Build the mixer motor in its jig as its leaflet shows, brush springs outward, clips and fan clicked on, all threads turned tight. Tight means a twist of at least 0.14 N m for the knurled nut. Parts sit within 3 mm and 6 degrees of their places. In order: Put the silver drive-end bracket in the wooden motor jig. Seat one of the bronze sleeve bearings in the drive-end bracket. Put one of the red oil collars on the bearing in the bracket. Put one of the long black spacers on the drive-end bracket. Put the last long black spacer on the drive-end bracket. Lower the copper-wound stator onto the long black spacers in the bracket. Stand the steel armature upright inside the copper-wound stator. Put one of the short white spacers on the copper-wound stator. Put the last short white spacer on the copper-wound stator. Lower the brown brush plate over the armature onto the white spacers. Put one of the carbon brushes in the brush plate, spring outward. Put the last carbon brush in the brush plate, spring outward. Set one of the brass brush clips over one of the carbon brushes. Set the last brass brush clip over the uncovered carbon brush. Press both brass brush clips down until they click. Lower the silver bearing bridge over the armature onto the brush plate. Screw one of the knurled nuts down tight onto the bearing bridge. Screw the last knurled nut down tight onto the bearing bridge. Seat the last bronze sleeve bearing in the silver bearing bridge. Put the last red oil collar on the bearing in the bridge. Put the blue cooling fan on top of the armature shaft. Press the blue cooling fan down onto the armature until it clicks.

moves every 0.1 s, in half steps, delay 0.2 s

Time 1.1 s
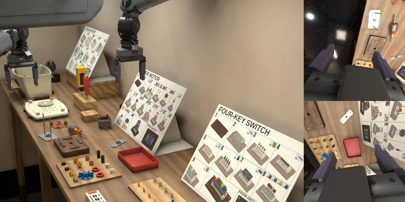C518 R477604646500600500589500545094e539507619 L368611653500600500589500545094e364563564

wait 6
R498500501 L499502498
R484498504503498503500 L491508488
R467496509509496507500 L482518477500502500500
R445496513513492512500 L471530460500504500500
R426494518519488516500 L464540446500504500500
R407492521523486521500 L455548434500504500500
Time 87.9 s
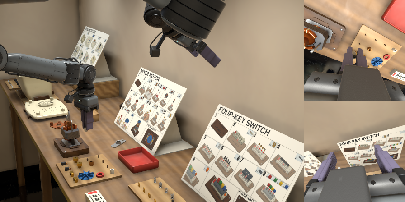C518 R538560546566565537541509409094e516515444 L433643627501600500577499436012e371563568

L449458562500432500500
L451460562500432500500
L451464562500432502500
L451478562500432502500
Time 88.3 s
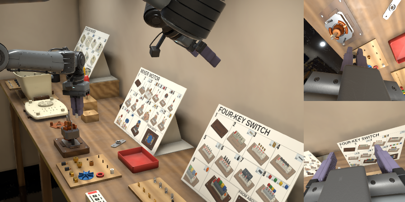C518 R538560546566565537541509409094e516515444 L422634641501600500599499484012e372563570

L451498558500436500500
L464526542500452500500
L479544525502470502500
L489542514502482502500
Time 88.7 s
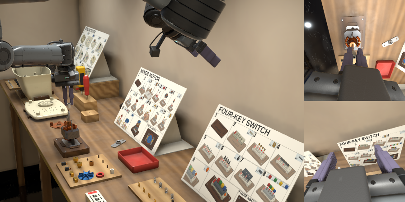C518 R538560546566565537541509409094e516515444 L411632655501600500593499536012e376563576

L494530508500492500500
L498516504500498500500
hold
hold
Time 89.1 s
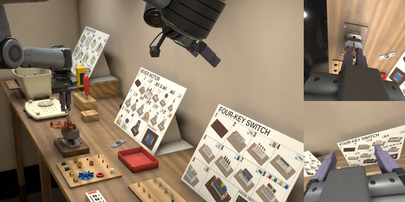C518 R538560546567565536541509409094e516515444 L409639657500600500590500544012e381562577

hold
hold
L502502500502498500500
L502508500
L500512498500500500500
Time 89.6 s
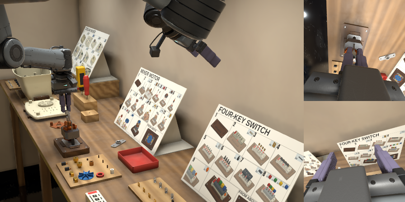C518 R538560546566565536541509409094e516515444 L409639657500600501589500545012e381562577

L500516500
L500520500
L500528500
L500538500
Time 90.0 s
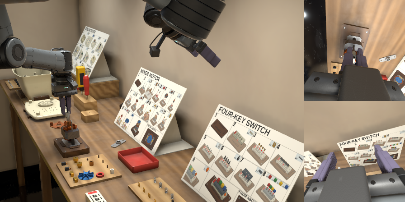C518 R538560546566565536541509409094e516515444 L409644657500600501590500545012e383562577

L500538500
L500532500
L500522500
L500514500
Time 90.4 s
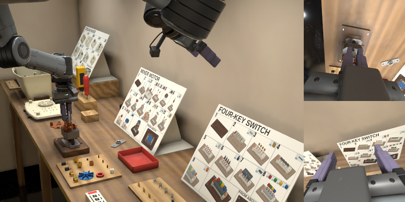C518 R538560546567565536541509409094e516515444 L409651657500600501589500545012e386561578

L500506500
hold
L500502498
hold
L500502498500500500510
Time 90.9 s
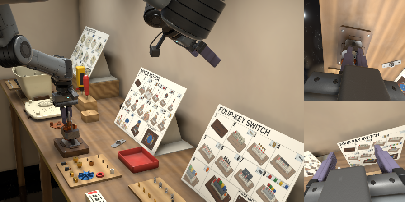C518 R538560546566565536541509409094e516515444 L409653657500600501589500545012e387561579

L500502498500500500506
hold
hold
L500498502
L500486502
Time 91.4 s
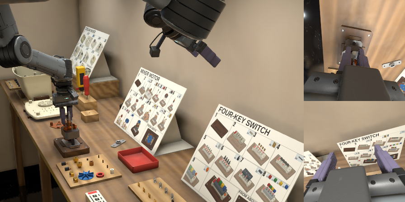C518 R538560546566565536541509409094e516515444 L409653656500600501590500545018e387561579

L500470500
L500454500
L500444500500502500500
L502440496500510500500
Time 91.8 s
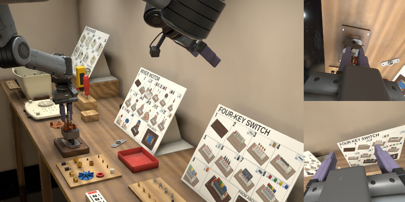C518 R538560546566565536541509409094e516515444 L409647656500600501589499545018e385561577

L509440486502522502500
L517450475504542502500
L524464467506556502500
L526480461508564500500
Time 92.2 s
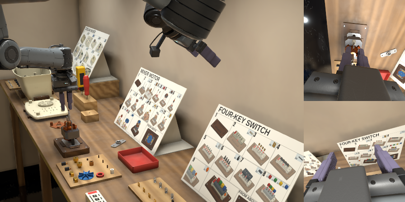C518 R538560546566565537541509409094e516515444 L411634654500600503596499528018e375563574

L526490461508566500500
L528492461508564500500
L528492463508564498500
L528492461508564496500
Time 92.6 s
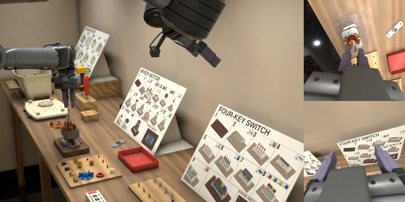C518 R538560546566565536541509409094e516515444 L417630645502600509598500479018e366563568

L528492461506562494500
L526494467506554494500
L521496473504544496500
L515496479502532498500
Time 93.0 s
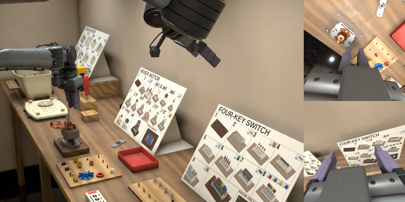C518 R538560546566565536541509409094e516515444 L424629636511599512576500434018e363562560

L511496488502520498500
L504498494
L500500498500502500500
hold
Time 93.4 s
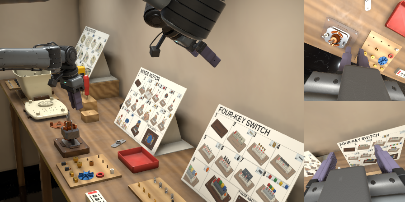C518 R538560546566565536541509409094e516515444 L426628634513598512566500425018e362561558

hold
hold
L502500502
L506498506502500498500
L510498510e489502514
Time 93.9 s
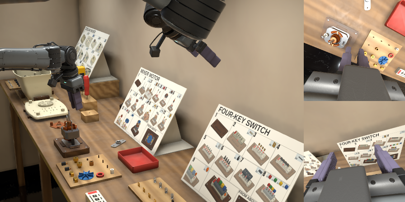C518 R538560546566565536541509409094e516515444 L426628634513598512566500425018e362561558

L510498508502500498500e479504527
L508498508e475502531
L506498502e477500531
L502500498e477500531
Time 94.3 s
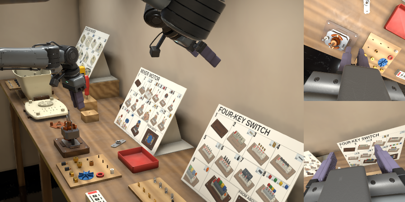C518 R538560546566565537541509409094e516515444 L428628636514598514566501425018e358562563

L496502494498500500500e477500531
L492504492e481498527
L490502492496500500500e485498521
L490502492496500502500e491498516
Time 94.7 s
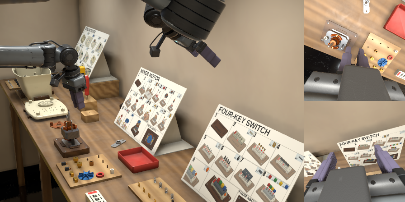C518 R538560546566565537541509409094e516515444 L427628635514598513566501425018e352562571

L492502498e498500508
hold
L500500500
hold
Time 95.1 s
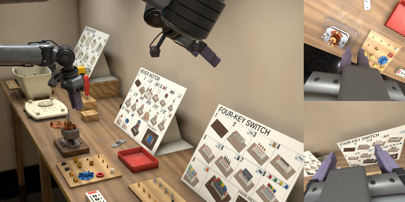C518 R538560546566565536541509409094e516515444 L425628634513598512566500425018e351561573

hold
L506510490500500502507
L517520477498500502500
L528530461498500502500
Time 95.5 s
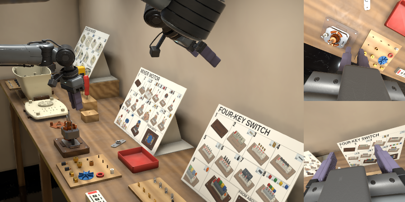C518 R538560546566565536541509409094e516516444 L426629633512599511566500425018e350561574

L539542448496500504500
L543552438496500506500
L549556430496500504500
L549558428496500504500
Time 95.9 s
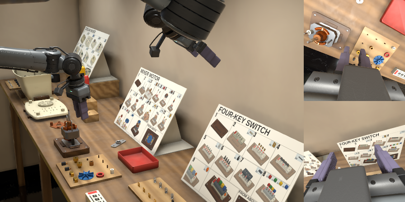C518 R538560546567565536541509409094e516516444 L434638622509599509566500425025e351561579

L551556428496500506500
L551556428494502506500
L551558428494500504500
L549558428496500504500
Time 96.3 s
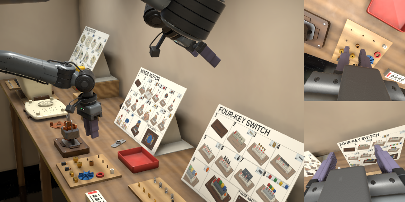C518 R538560546567565536541509409094e516516444 L445651606505600505566500425025e361563582

L551554430496500506500
L545548438496500504500
L539542448496500504500
L524530463
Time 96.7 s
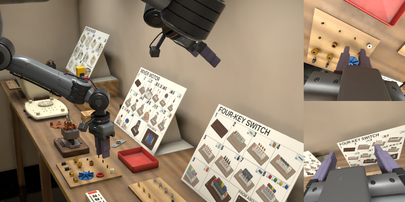C518 R538560546567565536541509409094e516516444 L456663591502600502566500425025e378563580

L517516477
L507508488
L502502496
hold
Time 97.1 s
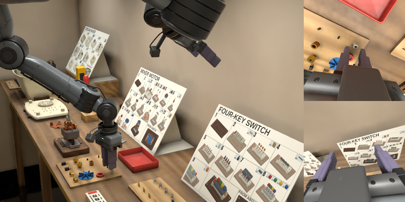C518 R538560546567565536541509409094e516516444 L460668585500600501566500425025e386561579

hold
L500510500
L500518500
L502518500498500500500
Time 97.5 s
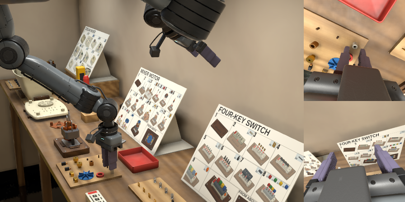C518 R538560546566565536541509409094e516516444 L460670586500600501566500425025e387561579

L500516500
L500510500
hold
hold
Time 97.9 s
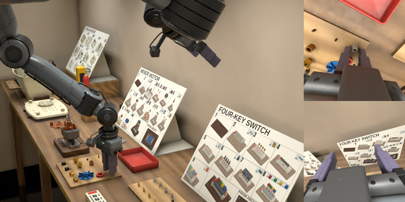C518 R538560546567565536541509409094e516516444 L460672586500600500566500425025e390560579

L500500502500500500475
hold
L500500500
hold
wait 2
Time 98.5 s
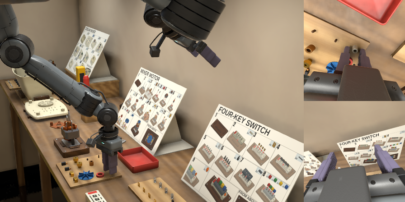C518 R538560546566565536541509409094e516516444 L460672586500600500566500425012e390560579

hold
hold
L500484500
L498468502500498500500
L487458515500490502500
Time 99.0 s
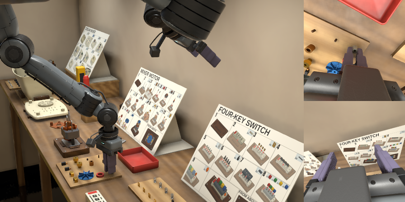C518 R538560546566565536541509409094e516516444 L460671586500600500566500425011e389561579

L475452531500478502500
L459452552500464500500
L445456565500452500500
L440460573500448500500
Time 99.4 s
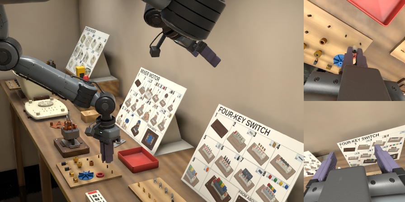C518 R538560546566565537541509409094e516515444 L455661592500600500578500437011e377563577

L440460575502448500500
L440458575502446500500
L440458573500446502500
L442460573500446502500
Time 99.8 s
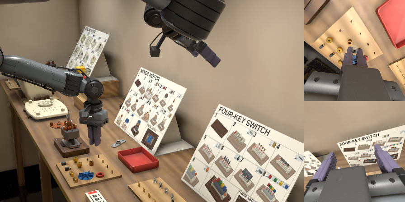C518 R538560546566565537541509409094e516515444 L440650611500600500597500478011e365563572

L444460573500448500500
L442460573500448500500
L443462569500448500500
L449470564502454502500
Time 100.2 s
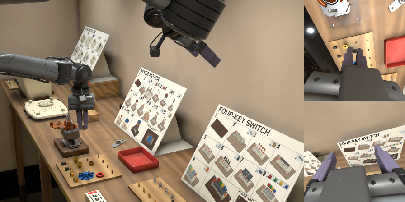C518 R538560546566565537541509409094e516515444 L429642625501600499599499513011e363563567

L457482554500462502500
L470498539500474500500
L483510521500484500500
L492510510
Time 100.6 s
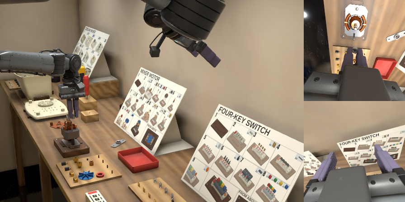C518 R538560546566565537541509409094e516515444 L419638637501600500591500541011e366563567

L498504504502498500500
hold
L502500500
hold
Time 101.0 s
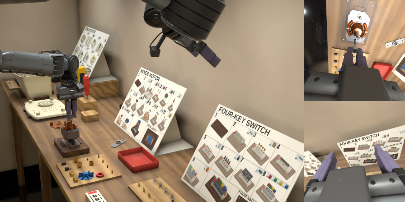C518 R538560546566565536541509409094e516516444 L418640638500600500590499544011e366563567

hold
hold
L500502500
L500506500
L500512500
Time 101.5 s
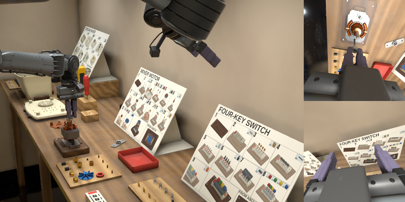C518 R538560546566565536541509409094e516516444 L419640638500600500590499544011e366563567

L500516498
L500518498
L500528500e501500512
L500538500e503500514
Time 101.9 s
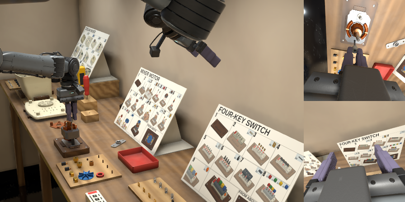C518 R538560546566565536541509409094e516516444 L419644638500600500590499544011e367563568

L500538500500500500500e510502510
L500532500
L500522500
L500514500
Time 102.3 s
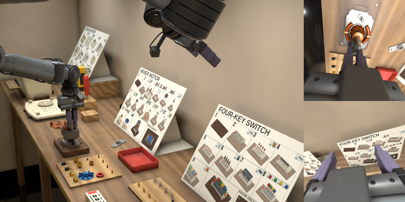C518 R538560546567565536541509409094e516515444 L419651638500600500590500544011e368563570

L500508500
hold
hold
L500500500
hold
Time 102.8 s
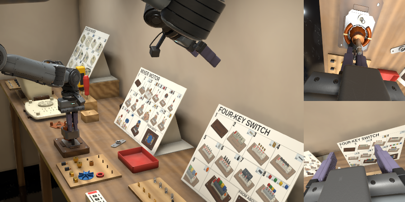C518 R538560546566565536541509409094e516515444 L419653638500600500590500544011e369563571

hold
hold
L500500500500500500510
L500500500500500500507
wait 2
L500494500
L500482500
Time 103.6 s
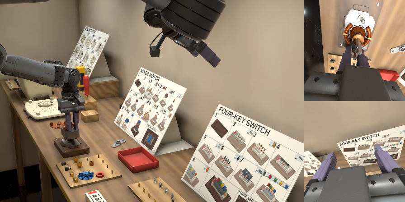C518 R538560546566565536541509409094e516515444 L419653638500600500590500544018e369563571

L500466500
L500448500
L498436504
L493434516500502500500
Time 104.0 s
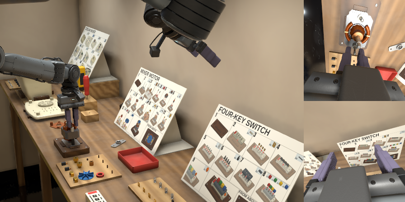C518 R538560546566565536541509409094e516515444 L419643638500600500590500544018e367563569

L486440535500504500500
L475454563498508502500
L466470584498510502540
L462480592500512500540
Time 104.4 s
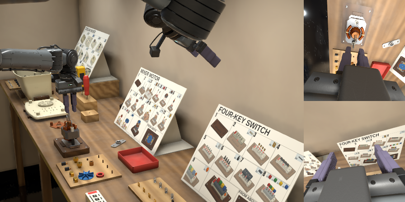C518 R538560546566565536541509409094e516515444 L414632648500600500592500540018e367563571

L460484592500512500540
L462484592500512500540
L461484594500512500540
L460484594500512500540
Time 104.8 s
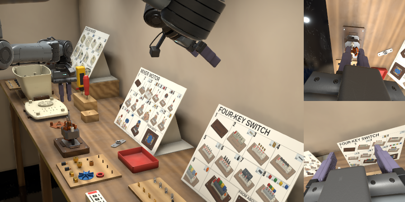C518 R538560546566565537541509409094e516515444 L406628669500600500595500532034e372563583

L459484594502510500540
L461484594502510500539
L462484592500512500500
L462484592500512500500
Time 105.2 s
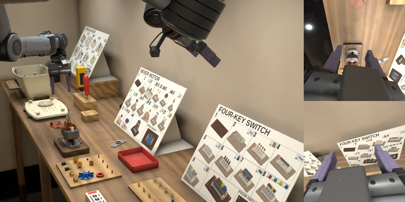C518 R538560546566565537541509409094e516515444 L398625687500600500597500524058e375559601

L462484588500510502500
L466486576502508502500
L475488561502508500500
L482494541500506500500
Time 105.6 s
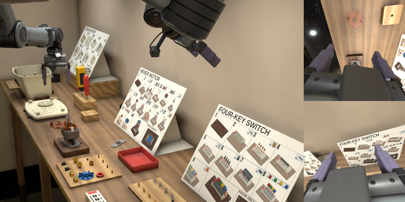C518 R538560546566565537541509409094e516515444 L390622706500600500599501517094e374550619

L489496525
L495498512
hold
hold
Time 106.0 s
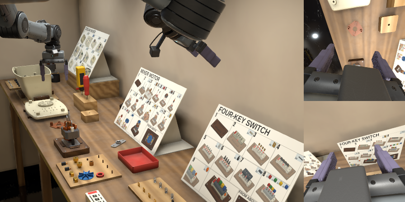C518 R538560546566565537541509409094e516515444 L387621713500600499599501514094e373545626

hold
R500502500
R500508500e500508500 L500508498e496508500
R500518500e500522502 L500520500e496520500
R498530500e500532500 L500530500e498532500
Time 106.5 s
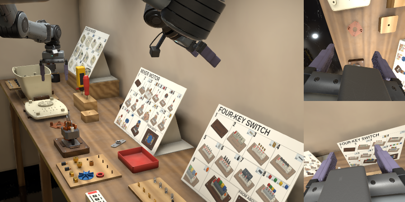C518 R538560546566565536541509409094e516516444 L387621713500600500599500514094e373546626

R500540500e500536498 L500538500e500538500
R502548498e502530492 L500548500e500540500
R500554498e502526490 L500552500e500540502
R500546500e500534494 L500546500e500542500
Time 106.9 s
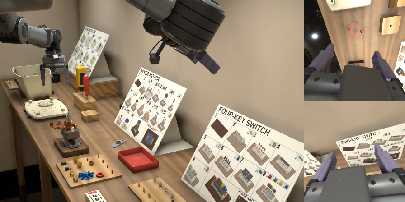C518 R538568546566565536541509409094e516523443 L387629713499600500599501514094e373554626

R500540502e500540500 L500540502e500542500
R500540500e500542500 L500540502e500542500
R500542500e500542500 L500542500e500542498
R498542500e500540498 L500542498e500542498
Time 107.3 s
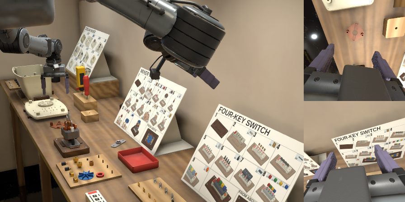C518 R538578546567565536541509409094e516531442 L387639713500600500599501514094e373563627

R500542500e500538498 L500542500e498540500
R500542500e500538498 L500542500e498540500
R500538500e500542500 L500538500e500542498
R500538500e500544502 L500538500e500542498
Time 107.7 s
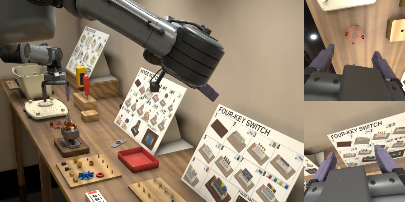C518 R538588546566565536541509409094e516540442 L387649713500600500599501514094e373572627

R500542500e500540500 L500542500e500542500
R500540500e500542500 L500540500e500542500
R500540500e500540500 L500540500e500540500
R500540500e500540500 L500538502e500540500
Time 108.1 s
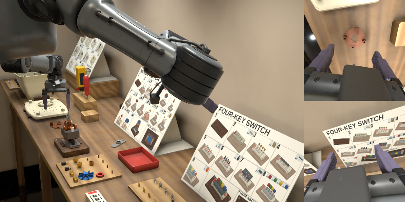C518 R538597546566565536541509409094e516550442 L387658713500600500599501514094e373581627

R500542498e500540500 L500540500e500542500
R500538500e498546502 L500538500e500544498
R500530500e498558510 L500530500e500544496
R500518500e498544510 L500518500e498532496
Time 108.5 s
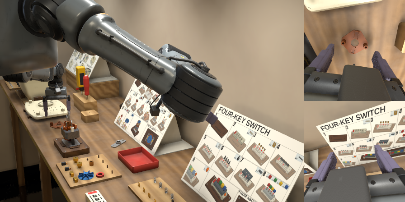C518 R538606546566565536541509409094e516559442 L387666713500600500599501514094e373590626

hold
hold
hold
L500502500
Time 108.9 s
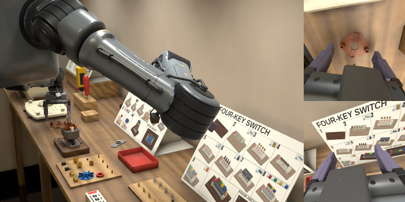C518 R538609546566565537541509409094e516564444 L387669713500600500599501514094e373595626

hold
L500504500
L500514502
L500524502500502498500
L500526502502502498500
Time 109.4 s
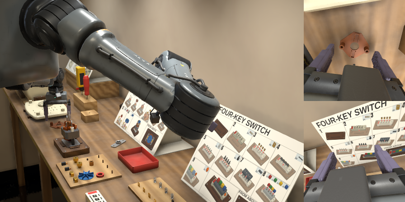C518 R538609546566565536541509409094e516564444 L387670713500600500599501514094e373594627

L500524502
L502514500
L502504502
hold
